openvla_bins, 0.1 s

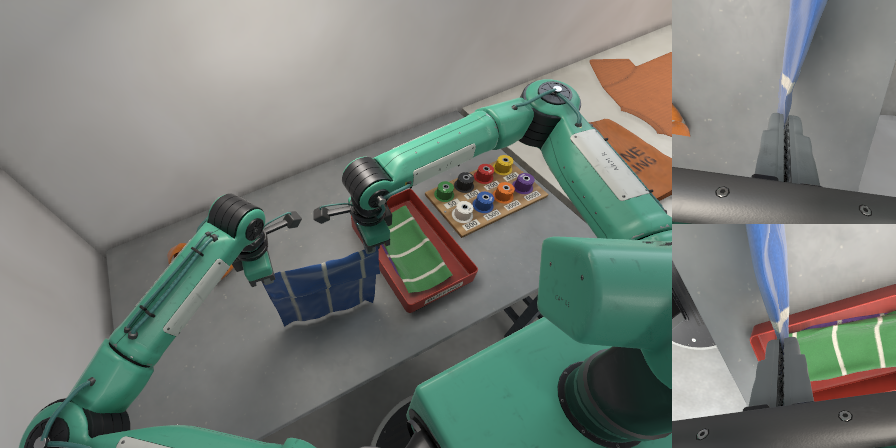R 74 49 809, 9 58 81, -32 -75 57, 2. L -147 113 783, 9 58 81, 31 75 -58, 2. Base. Camera 957, -9 -59 -80

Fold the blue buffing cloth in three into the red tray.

130 125 119 129 135 138 0 128 117 125 128 135 138 0 128 128 128
